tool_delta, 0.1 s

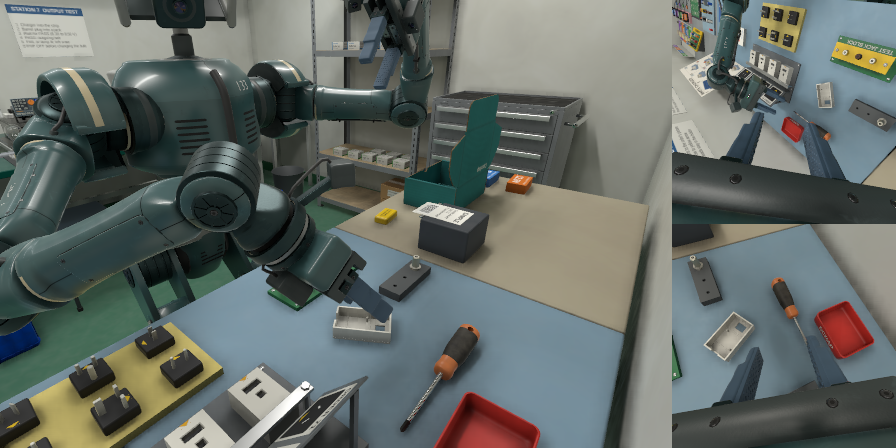R 28 263 341, 61 76 23, 57 -21 -80, 52. L 59 29 607, -34 72 -61, 46 69 56, 46. Base. Camera 413, 0 43 90, 100 1 0

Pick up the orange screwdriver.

R510507535502484492500 L500500500 B500500500
